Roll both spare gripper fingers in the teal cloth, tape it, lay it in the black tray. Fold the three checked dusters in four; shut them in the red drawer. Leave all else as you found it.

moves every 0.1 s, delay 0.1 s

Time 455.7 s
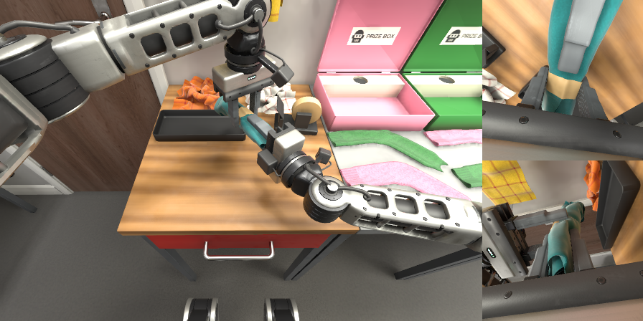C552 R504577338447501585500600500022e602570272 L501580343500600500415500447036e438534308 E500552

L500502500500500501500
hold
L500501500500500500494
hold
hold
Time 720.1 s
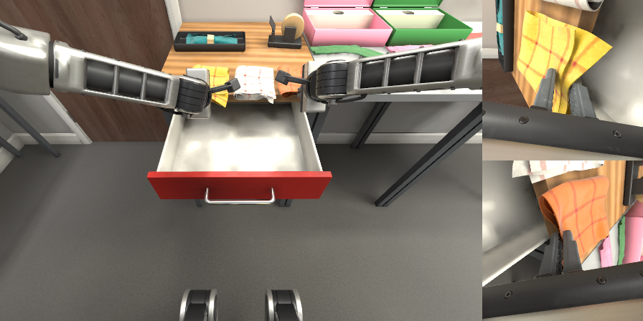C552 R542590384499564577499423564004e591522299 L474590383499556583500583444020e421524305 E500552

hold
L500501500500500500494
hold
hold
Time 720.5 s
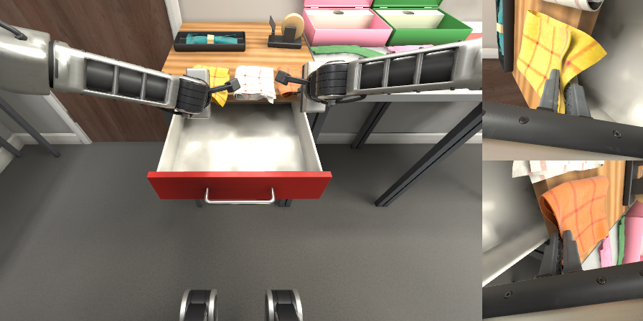C552 R542590384499564577499423564004e591522299 L474590383499555583500583445011e421524305 E500552

L500500501
L500500501500500500496
hold
hold
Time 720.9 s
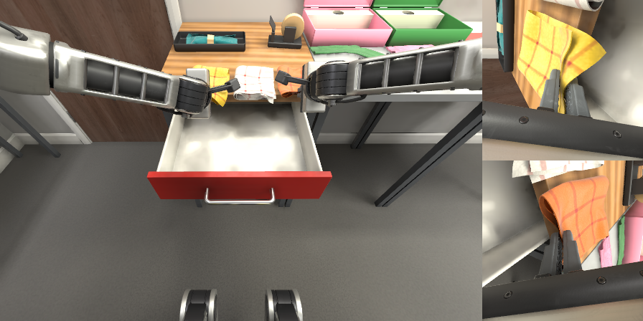C552 R542590384499564577499423564004e591522299 L474590383499555583501583445010e421524305 E500552

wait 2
R500502500499500500540
R500502500499500500540
R500501500500500500532
hold
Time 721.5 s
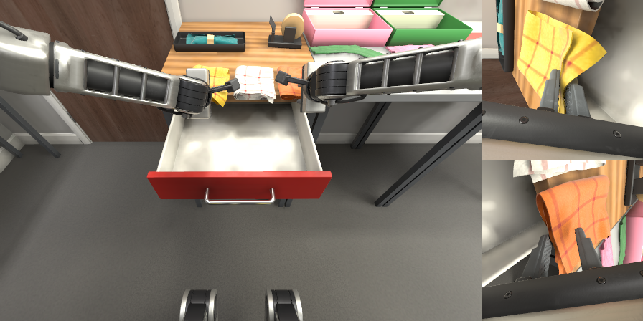C552 R542590383499564577499423564045e591522299 L474590383499555583501583445010e421524305 E500552

hold
hold
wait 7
R501496495499500500500 L499500497499500500500
R501492489 L498500494498500500500
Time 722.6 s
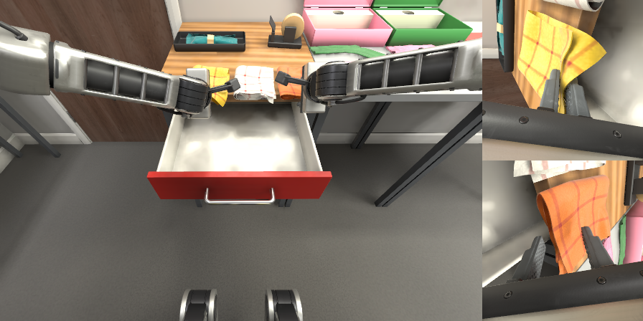C552 R542590383499564577499423564051e591522299 L474590383499555583501583445010e421524305 E500552

R501490487 L498499492498500500500
R501491487499500500500 L499499492498500500500
R502491488 L499499493498500500490
R503491488499500500500e507490494 L498499493498500500500
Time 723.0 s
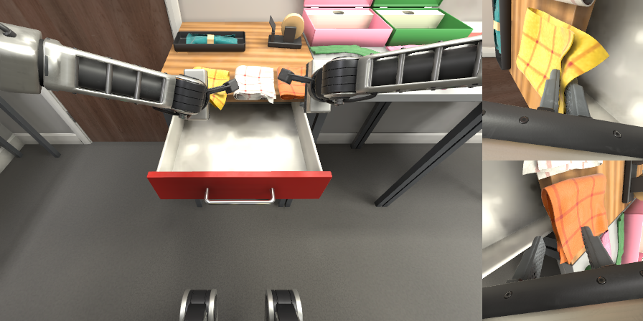C552 R542586378499565576499424565051e594519297 L473590380499558582500582442010e419523305 E500552

R505493490499500500500 L498499493498500500500
R507494492 L498500493498500500500
R508495493499500500500 L498500494
R509495493 L498499494499500500500
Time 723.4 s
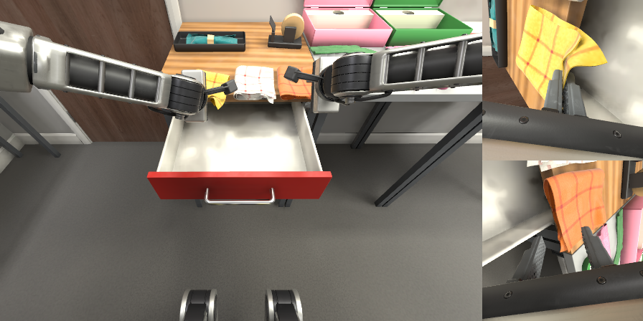C552 R545583373499566575499425566051e598516294 L472590377499560580500580440004e417521304 E500552

R509495494499500500500 L498499493498500500500
R509496494 L498500493
R505497497 L499500496499500500500
R502499499 L500500499
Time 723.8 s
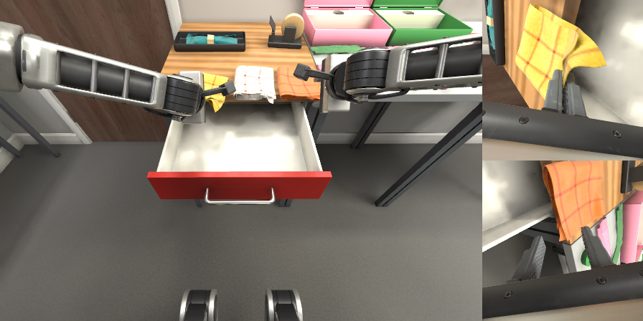C552 R549581371499567574499426567051e602515290 L471589374499562579500579438004e415520303 E500552

R500500500
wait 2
R501500500 L500502496499500500500
R502500499 L499504491497500500500
R503500499 L497505487496500500500
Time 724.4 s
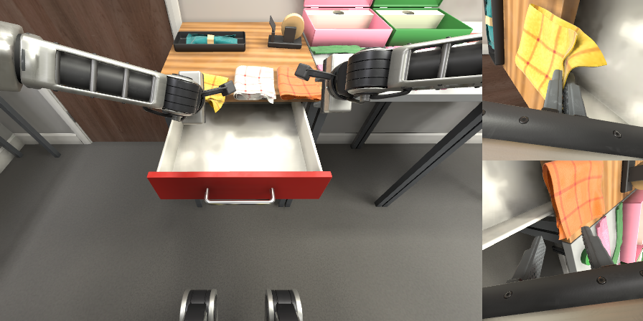C552 R549581371499567574499426567051e602515290 L471590373499562578500578438004e415520303 E500552

R503500499 L497505486495500500500
R503499499 L497506486495500500500
R503499499 L498506487496500500500
R503500499 L498507489496499500500
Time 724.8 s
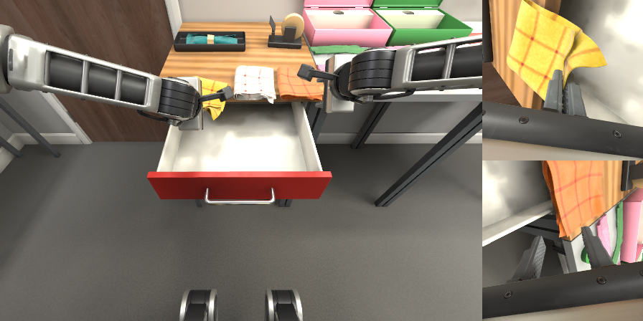C552 R550581370499567574499426567051e603515289 L470592368500567574500574433004e413520302 E500552

R502500499 L498509491496499500500
R502500500499500500500 L499510492496500500500e500499500
R501499500 L499511493496500500500
R501499500 L500510494496500500500
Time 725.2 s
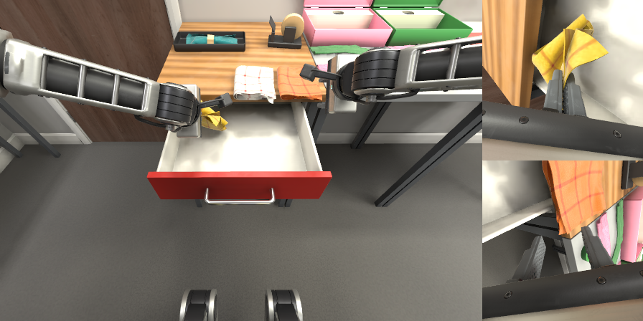C552 R551581370499567574499426567051e604515289 L470596363499572570501570428004e412520302 E500552

R501500499 L499511494496500500500
R501500499 L499511494497500500500
R501500500 L499511494497500500500
R502500500 L500512495497500500500
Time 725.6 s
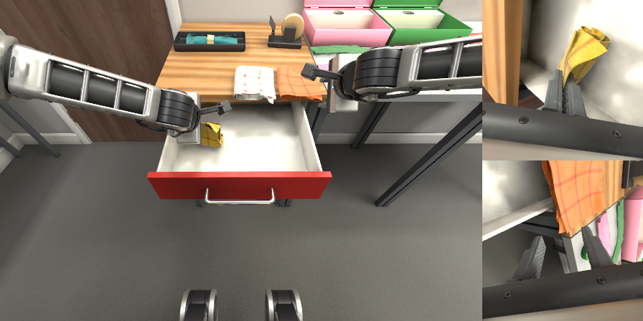C552 R552580370499567574499426567051e604515288 L469600361499575566501566425004e412522302 E500552

L500513496497500500500
L500513497497500500500
L500513498
R501499500 L500514498498500500500
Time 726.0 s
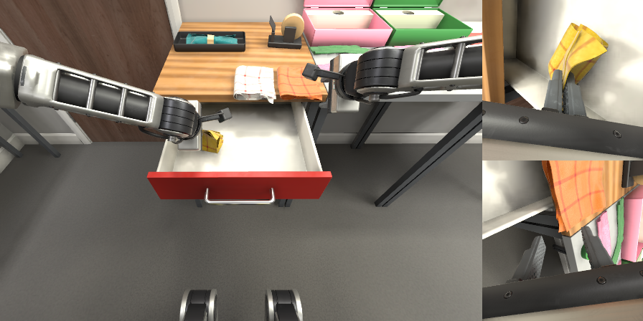C552 R552580370499567574499426567051e605515288 L469606359499578563501563422004e413524302 E500552

L500514498497500500500
R501500500 L500510499
hold
hold
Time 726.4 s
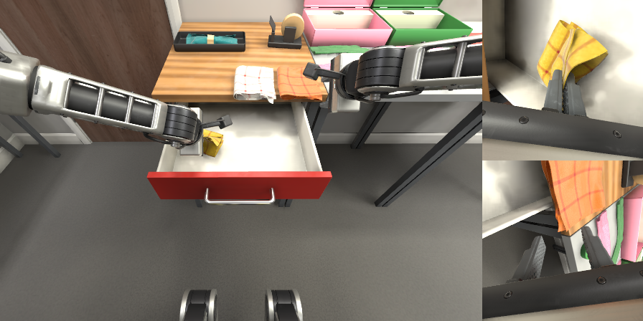C552 R552580370499567574499426567051e605515288 L469611358499580560501560420004e414527303 E500552

hold
hold
L500494502499500499500
L500488505e501487500
L500485506499500500500e501486500
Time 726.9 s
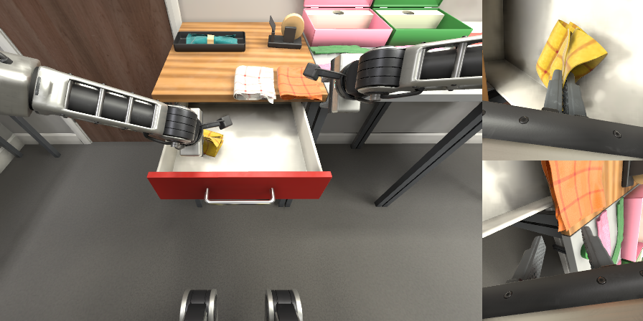C552 R553580370499568574499426568051e605515288 L469610359499580560501560420004e414527303 E500552

L500485505
L499485506498500500500
L499486506
L500486506
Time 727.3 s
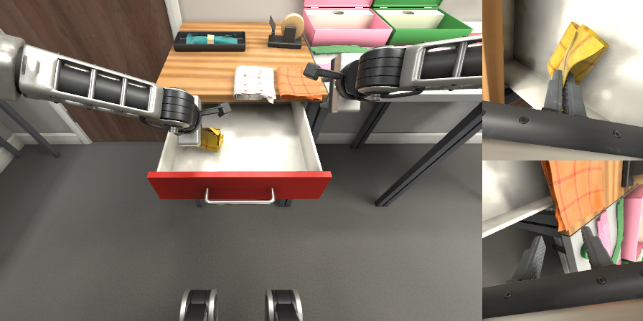C552 R553580370499567574499426567051e605515288 L469604361499581558501558419004e414521303 E500552

L500486506499500500500
L500485508498500500500
L500485508
L500485508498500500500
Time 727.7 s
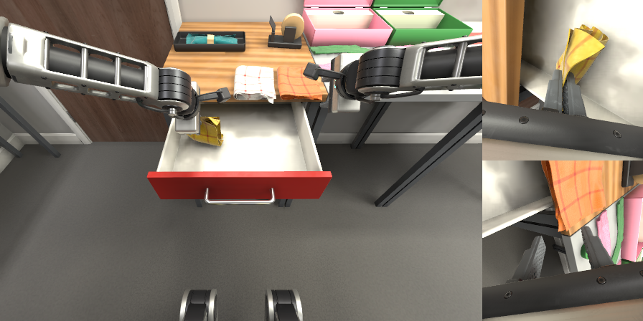C552 R553580370499567574499426567051e605515288 L469598364500582557501557418004e414518302 E500552

L500485508498500500500
L500485508498500500500
L500485509498500500500
L500485509
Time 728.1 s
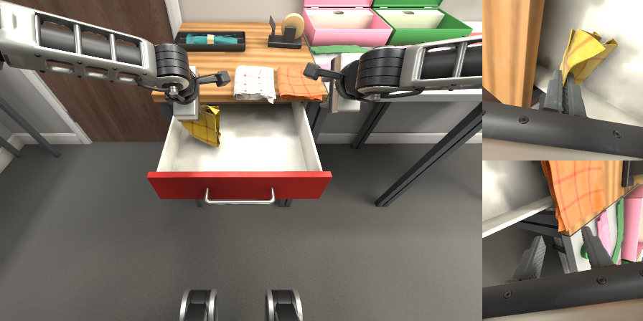C552 R553580370499568574499426567051e605515288 L469591367500584555501555416004e414515302 E500552

L500485509498500500500
L500486511498500500500
L500487512498500500500
L500488512498500500500
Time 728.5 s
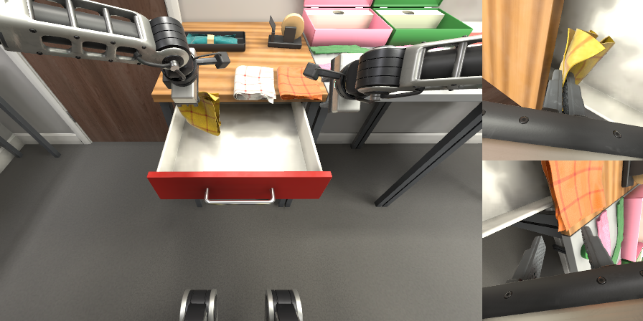C552 R553580370499567574499426567051e605515288 L469585372500585552501552415004e415512302 E500552

L500488511498500500500
L500493507e505496501
hold
hold
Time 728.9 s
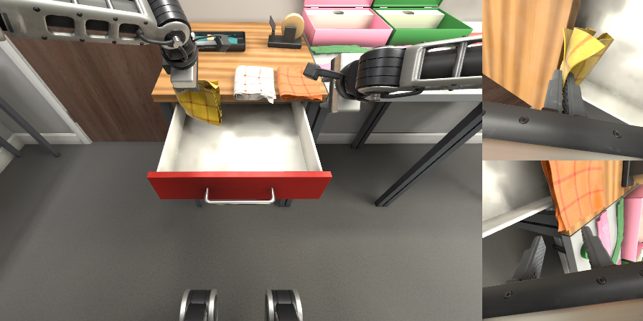C552 R553580370499567574499426567051e605515288 L469580376500587550501550413004e418511303 E500552

hold
hold
hold
hold
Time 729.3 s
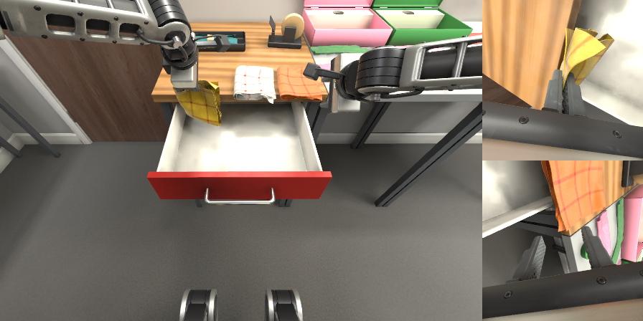C552 R553580370499567574499426567051e605515288 L469580376500586550501550414004e418511303 E500552

hold
hold
hold
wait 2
L500505501499500500500
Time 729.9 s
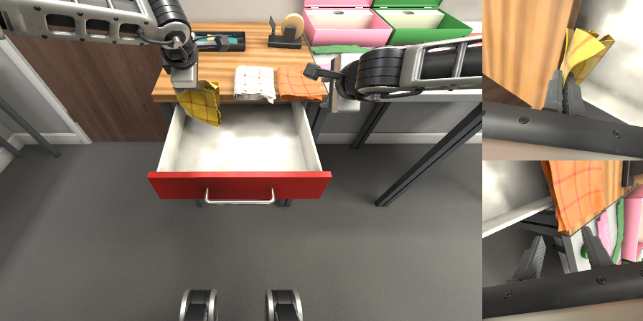C552 R553580370499568574499426567051e605515288 L469580376500586550501550414004e418511303 E500552

L500511502
L500513502499501500500
L500512502
L500512502499500500500
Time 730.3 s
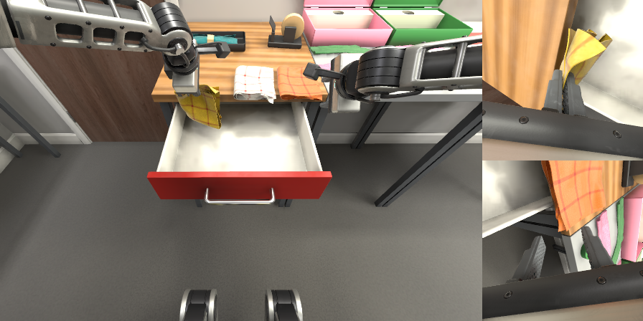C552 R553580370499568574499426568051e605515288 L469584377500587549500549413004e419513303 E500552

L500512500
L500510497499500500500
L500509494498500500500
L500508492
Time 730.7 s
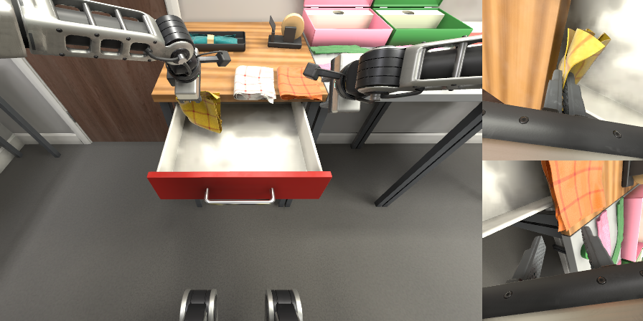C552 R553580370499567574499426567051e605515288 L469589376500588548500548412004e419516304 E500552

L500507491498500500500
L500507491498500500500
L500506491498500500500
L500506490
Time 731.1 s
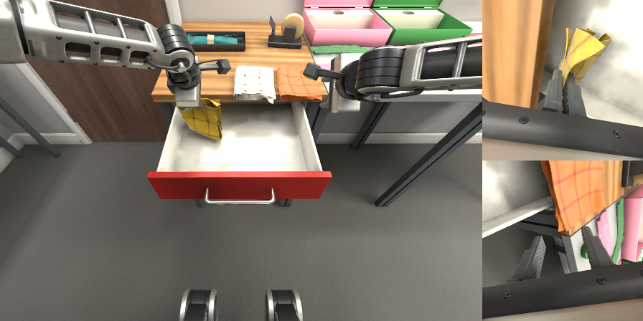C552 R553580370499567574499426567051e605515288 L469593373500589545501545411004e419517304 E500552

L500505490499500500500
L500504490498500500500
L500504490
L500505490
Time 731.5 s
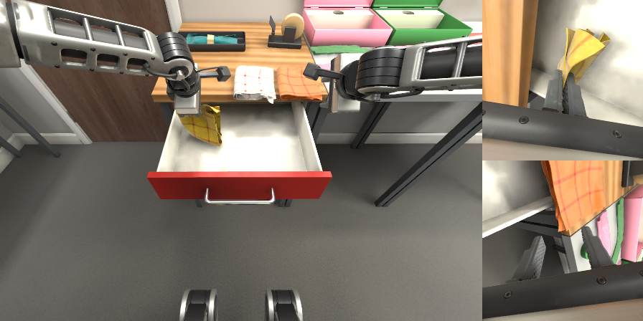C552 R553580370499567574499426567051e605515288 L469595368500590544500544410004e417517303 E500552

L500505491499500500500
L500505491498500500500
L500505490
L500505490498500500500
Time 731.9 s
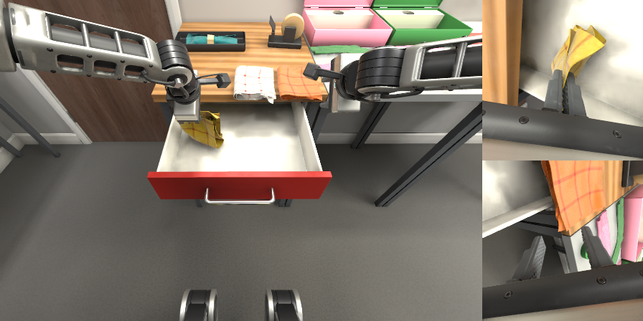C552 R553580370499568574499426567051e605515288 L469597364500591542501542409004e416517303 E500552

L500506491498500500500
L500507491498500500500e500500500
L500507491498500500500e500499500
L501506492498500500500
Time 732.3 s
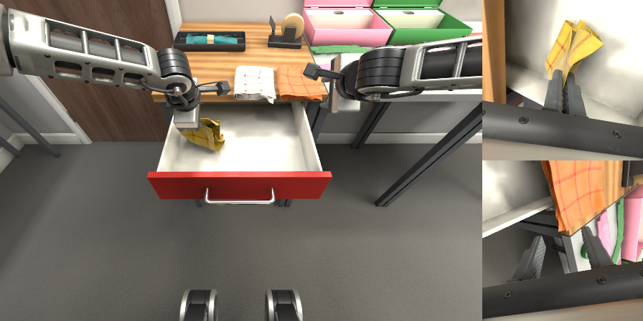C552 R553580370499567574499426567051e605515288 L469600360500592540500540408004e415517303 E500552

L500506491498500500500
L500507491498500500500
L500507492498500500500
L500508492498500500500
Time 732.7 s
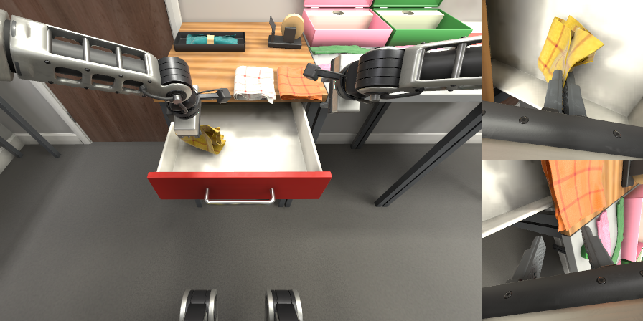C552 R553580370499567574499426567051e605515288 L469602356500593538501538407004e415518303 E500552

L500509492
L500510492498500500500
L500510492
L500509492498500500500
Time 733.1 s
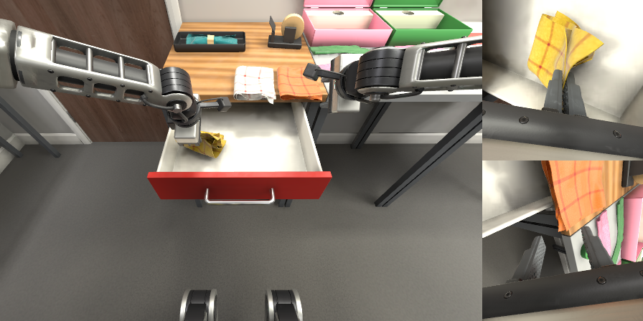C552 R553580370499568574499426568051e605515288 L469606353500594535501535406004e414520303 E500552

L500510493
L500511493
L500512493499500500500
L500512494498500500500
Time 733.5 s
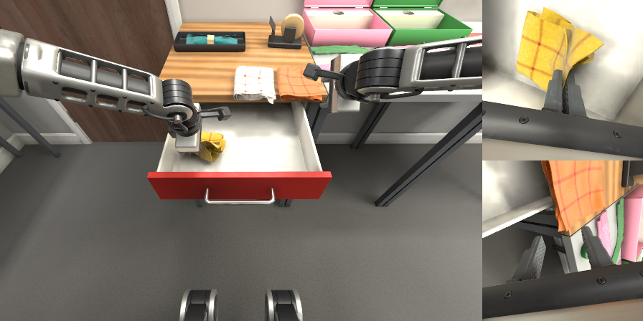C552 R553580370499568574499426568051e605515288 L469611350500594534500534406004e414522303 E500552

L500511495
L500507497
hold
hold
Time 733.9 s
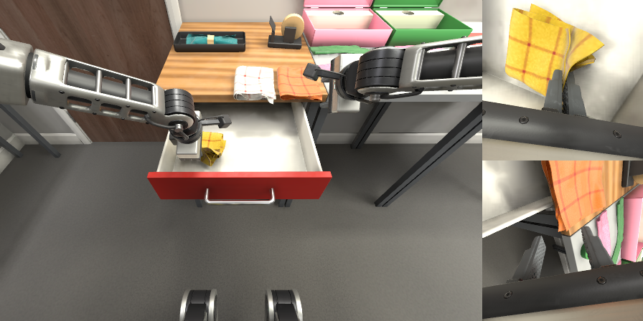C552 R553580370499567574499426567051e605515288 L469615348500595532501532405004e414524303 E500552

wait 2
L500499497496500500500
L501498494492500500500
L501498492490500499500
L500498491491500499500e503496501
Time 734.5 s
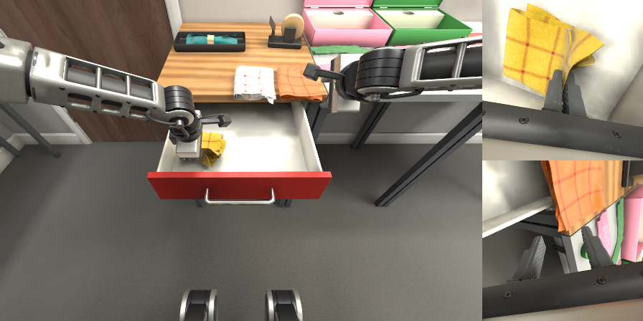C552 R553580370499567574499426567051e605515288 L469614347500596527501527404004e415524303 E500552

L500499490491500500500e503496501
L501499490491500500500e502501501
L501500489491500500500
L500501488492500500500
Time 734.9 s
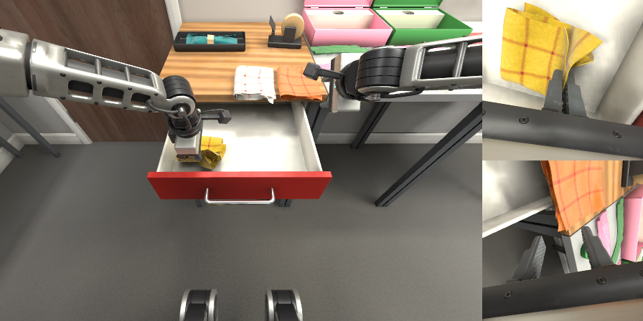C552 R553580370499567574499426567051e605515288 L469614343500599514501514401004e415523303 E500552

L500500493
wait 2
L500500500
hold
L500500500500500500540
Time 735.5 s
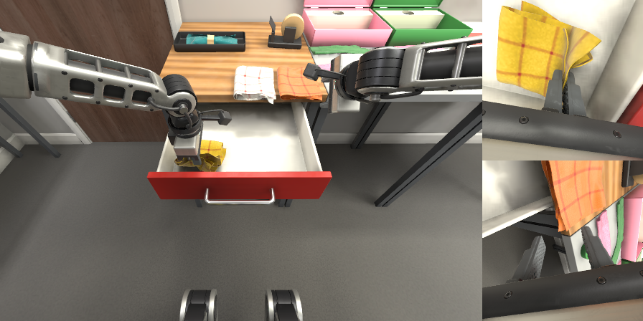C552 R553580370499568574499426568051e605515288 L469614340500600507501507400004e415524303 E500552

L500500499499500500540
L500500497499500500540
L500500496499500501520
L499499497499500501500
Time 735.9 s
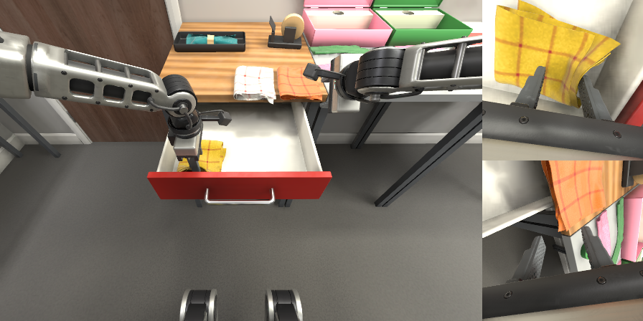C552 R553580370499567574499426567051e605515288 L469614339500600506501506400056e415524303 E500552

L500499497
L500498497
L500498497
L500498497
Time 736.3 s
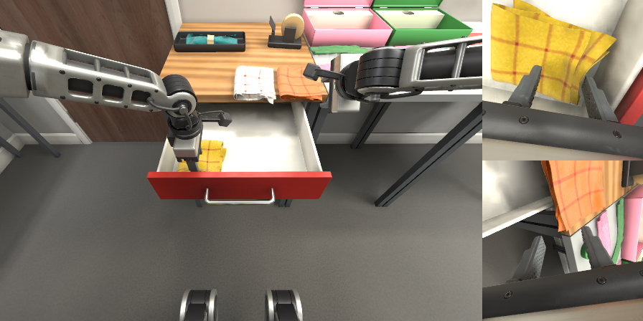C552 R553580370499567574499426567051e605515288 L469613338500600505501505400056e415523303 E500552

L500498497
L500498497
L500499497
hold
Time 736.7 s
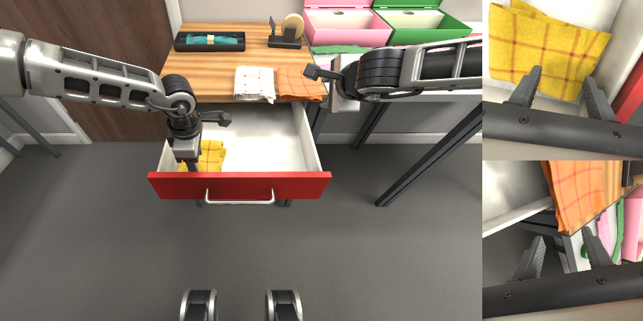C552 R553580370499567574499426567051e605515288 L469612336500600505501505400056e414523303 E500552

hold
hold
L500490502
L501480504501499500500
L503475505
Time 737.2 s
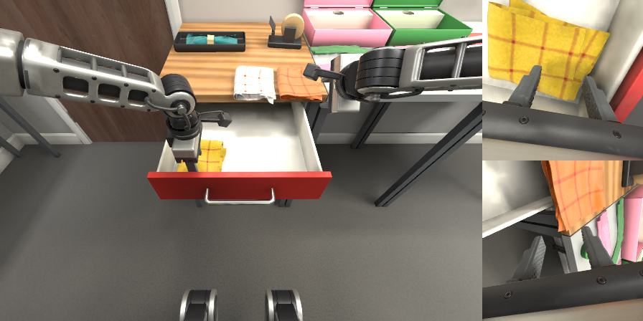C552 R553580370499568574499426568051e605515288 L469611336500600505501505400056e414522303 E500552

L504477505501500500500
L506478507503500499500
L509479509505500500500
L511479510506500500500
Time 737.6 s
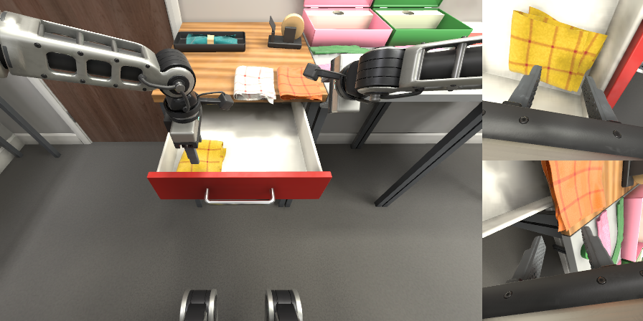C552 R553580370499567574499426567051e605515288 L471601339500600508502508400056e413517302 E500552

L511481510505500500500
L506489506503500500500
L502497502
hold
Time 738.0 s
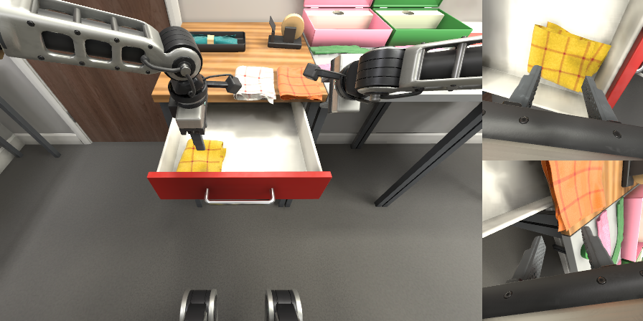C552 R553580370499567574499426567051e605515288 L475593343500599515502515401056e416513302 E500552

hold
L502508499498500500484
L504516497496500500500
L505520496495501500500
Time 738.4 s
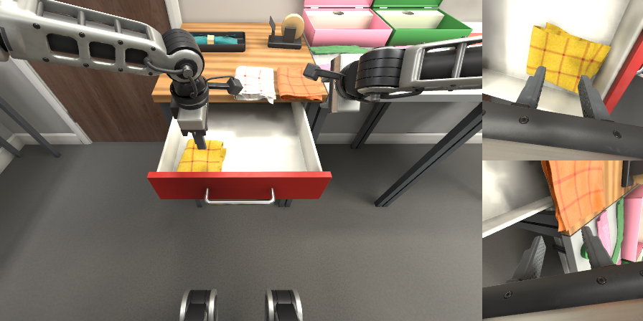C552 R553580370499567574499426567051e605515288 L476595342500599513502513401040e416514303 E500552

L505519497495501500500
L505520497495500500500
L504520497495500500500e511511505
L504521497496500500500
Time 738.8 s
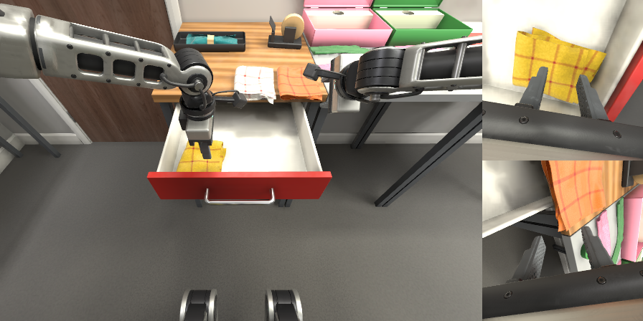C552 R553580370499568574499426568051e605515288 L478604341500600505501505400040e420520305 E500552

L503522498497500500500
L502523499498500500500
L502521499498500500500
L502513499
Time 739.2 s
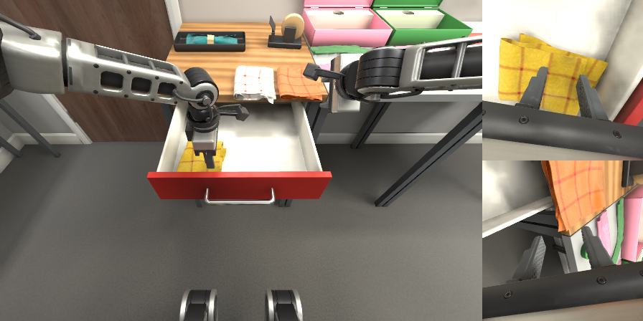C552 R553580370499568574499426568051e605515288 L479614340500600501501501400040e424525306 E500552

hold
L500500500
hold
hold
L500502500
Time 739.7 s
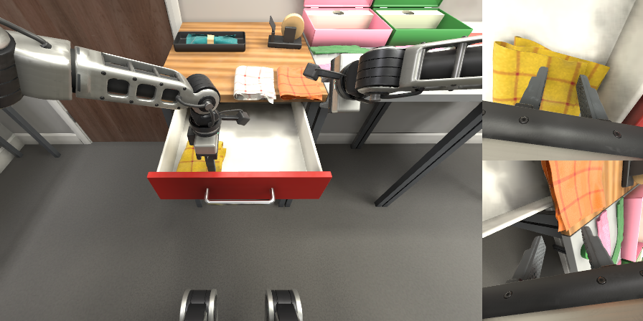C552 R553580370499567574499426567051e605515288 L479616340500600500501500400040e425527307 E500552

L500504500
L500505500
L500504500
L499504500
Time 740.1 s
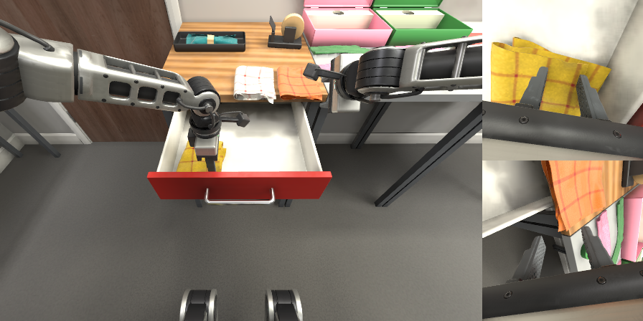C552 R553580370499567574499426567051e605515288 L479618340500600500501500400040e425528307 E500552

L499504500
L500504500
L500504500
L500504500
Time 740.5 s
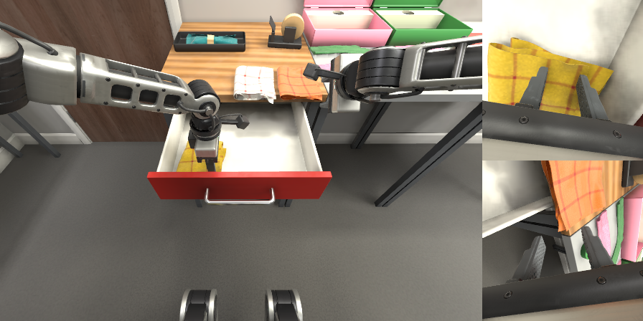C552 R553580370499567574499426567051e605515288 L479619340500600500501500400040e425529307 E500552

L500504500
L500504500
L500504500
L500503500
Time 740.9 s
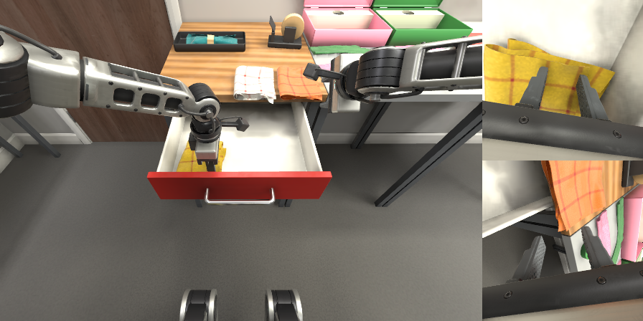C552 R553580370499567574499426567051e605515288 L479621340500600500501500400040e426530307 E500552

hold
hold
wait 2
L500501500
L500502500
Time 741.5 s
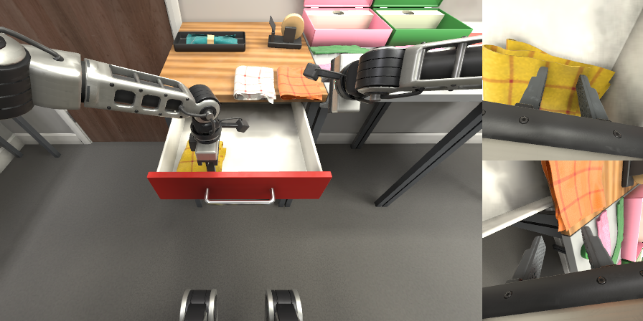C552 R553580370499567574499426567051e605515288 L479621340500600500501500400040e426531307 E500552

L500503500
L500503501
L500503501
L500504500
